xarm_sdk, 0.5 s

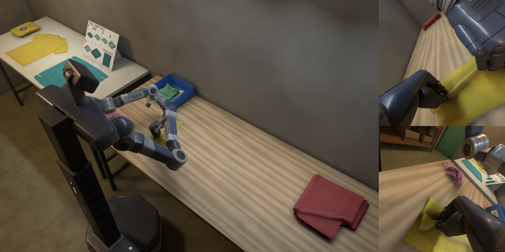R 399 -38 835, 0 0 -100, -23 97 0, 0, tips 15 36 125, 23 50 126, 4 50 126, -13 48 122, -28 49 110. L 558 -1 836, 0 0 -100, -22 97 0, 0, tips 15 -38 126, 23 -52 126, 1 -50 126, -13 -47 122, -28 -49 109. Base. Camera -460 -1228 2305, 50 52 -69, 68 -73 -6
right.set_servo_cartesian([398.8, -37.9, 835.2, -179.9, 0.0, -166.9])
right.set_gripper_position(0)
right.move_thumb(14.9, 36.4, 125.4)
right.move_index(22.6, 50.3, 125.7)
right.move_middle(4.2, 50.2, 125.8)
right.move_ring(-12.6, 47.6, 122.2)
right.move_little(-28.0, 49.3, 109.5)
left.set_servo_cartesian([557.8, -0.5, 836.1, -179.8, 0.1, -167.1])
left.set_gripper_position(0)
left.move_thumb(15.2, -38.2, 125.9)
left.move_index(22.6, -52.2, 126.3)
left.move_middle(1.5, -49.6, 126.4)
left.move_ring(-12.6, -47.1, 121.9)
left.move_little(-27.6, -49.2, 109.1)
base.move(0.0, 0.0, 0.0)

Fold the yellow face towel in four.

right.set_servo_cartesian([394.8, -20.5, 863.5, -176.4, 0.0, -166.9])
right.move_thumb(18.7, 71.9, 108.6)
right.move_index(18.3, 30.2, 116.5)
right.move_middle(4.9, 40.5, 120.8)
right.move_ring(-12.5, 47.1, 122.0)
right.move_little(-27.9, 49.9, 109.5)
left.set_servo_cartesian([553.4, 15.7, 864.6, -176.6, -0.1, -167.1])
left.move_thumb(19.2, -75.2, 108.1)
left.move_index(18.9, -32.9, 117.7)
left.move_middle(4.6, -39.5, 121.0)
left.move_ring(-12.5, -47.9, 121.9)
left.move_little(-27.5, -49.2, 109.1)
base.move(0.0, -0.1, 0.0)
